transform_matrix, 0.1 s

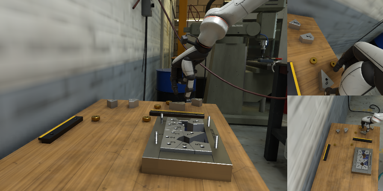R 513 -281 76, 3 -1 -100, 58 -82 3, 32, tips 21 30 177, 22 104 178, 9 62 105, -14 58 94, -30 55 85. Base. Camera 520 618 243, 16 -97 -20, -99 -16 1
matrix: 0.816 0.578 0.030 0.513 0.578 -0.816 -0.014 -0.281 0.016 0.029 -0.999 0.076; gripper: 0.032; thumb: 0.021 0.030 0.177; index: 0.022 0.104 0.178; middle: 0.009 0.062 0.105; ring: -0.014 0.058 0.094; little: -0.030 0.055 0.085
base: 0.000 0.000 0.000

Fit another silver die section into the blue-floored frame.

matrix: 0.814 0.580 0.028 0.513 0.580 -0.814 -0.026 -0.280 0.007 0.037 -0.999 0.066; gripper: 0.031; thumb: 0.022 0.030 0.177; index: 0.022 0.103 0.178
